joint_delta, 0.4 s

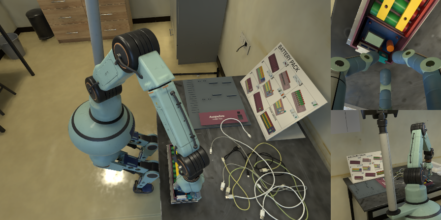R joints 52 29 102 13 43 -61, 284 -396 78, 1 0 -100, 100 -1 1, 23, tips 0 -20 147, 17 9 146, -17 9 146. Torso joints 185. Base. Camera 213 -659 880, 1 64 -77, 100 -6 -5

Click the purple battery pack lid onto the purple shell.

R427414643496431561499t500500500i500500500m500500500 B500500500
